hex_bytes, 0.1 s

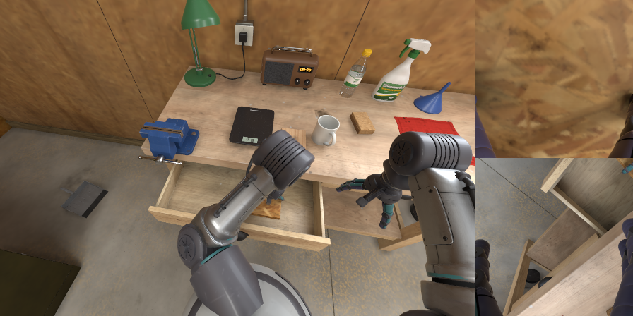R 255 389 160, 0 100 0, -57 0 82, 83, tips 0 -50 96, 8 49 97, -8 49 97. L 109 674 308, 4 97 24, 98 0 -18, 83, tips 0 55 93, 8 -53 95, -8 -54 94. Camera 1505, 0 81 58, 100 0 0

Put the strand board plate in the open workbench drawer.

8008008008008008000008008008008008008008008008007C97FD8DE80080080002E8008008008008008008007EF7F0
